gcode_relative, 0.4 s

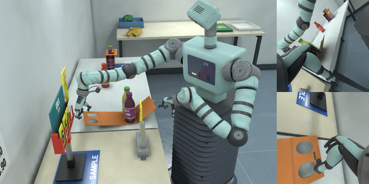R 669 -302 63, -30 -8 -95, 92 23 -31, 30, tips 13 10 91, 13 68 91, 5 36 62. L 316 -46 73, 5 -23 -97, -19 95 -24, 59, tips 13 10 103, 13 -87 104, 5 -36 62. Base. Camera 1177 826 823, -54 -70 -46, -79 62 -2

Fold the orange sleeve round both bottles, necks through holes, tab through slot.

T1 G91 G1 X-18.5 Y9.5 Z-24.6 A0.1 B1.2 C-2.4 S29.6
T2 G91 G1 X14.8 Y-7.1 Z-2.1 A-2.8 B-0.2 C0.0 S59.4
